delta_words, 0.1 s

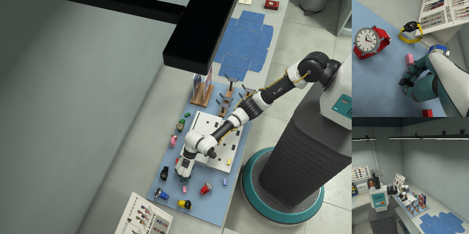R -35 1364 446, 0 100 0, -48 0 -88, 12, tips 15 33 125, 24 60 126, 6 60 125, -10 40 66, -22 39 60. Base. Camera 1397, -6 87 49, 100 7 0

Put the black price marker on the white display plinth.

R right 0 close 12t500503500i500498500m500499500r500500500l501500500
